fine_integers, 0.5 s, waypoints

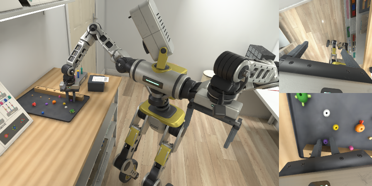R 229 -506 18, 0 0 -100, 70 -71 0, 26. L 384 348 374, 0 0 -100, 0 -100 0, 110. Base. Camera 859 404 742, -72 -46 -52, -58 81 10
22937,-50594,1766,29043,11921,-80,2628,38445,34773,37391,-31414,-10,-6,11000,0,0,0

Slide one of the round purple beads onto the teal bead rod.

22931,-50606,3169,29041,11921,-74,1028,38444,34774,37393,-31414,-10,-6,11000,-21,0,0
